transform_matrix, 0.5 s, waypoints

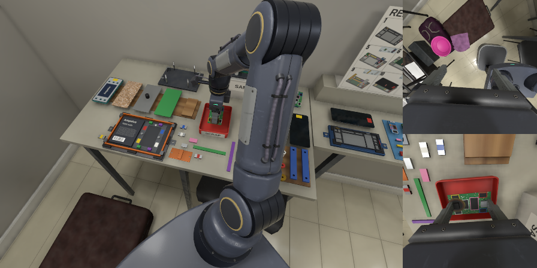R 418 -401 62, 0 0 -100, 69 -73 0, 79. L 276 405 365, 0 0 -100, 0 -100 0, 110. Base. Head -36 56. Camera 30 -42 674, 46 -33 -83, -59 -81 0
right matrix: 0.728 0.685 0.002 0.418 0.685 -0.728 0.003 -0.401 0.003 -0.001 -1.000 0.062; gripper: 0.079
left matrix: 1.000 0.000 -0.002 0.276 0.000 -1.000 -0.001 0.405 -0.002 0.001 -1.000 0.365; gripper: 0.110
base: 0.000 0.000 0.000
head: -0.631 0.970

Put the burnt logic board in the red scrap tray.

right matrix: 0.728 0.685 0.002 0.414 0.685 -0.728 0.003 -0.400 0.003 0.000 -1.000 0.034; gripper: 0.069
left matrix: 1.000 0.000 -0.002 0.276 0.000 -1.000 -0.002 0.406 -0.002 0.002 -1.000 0.365
base: 0.000 0.000 0.001
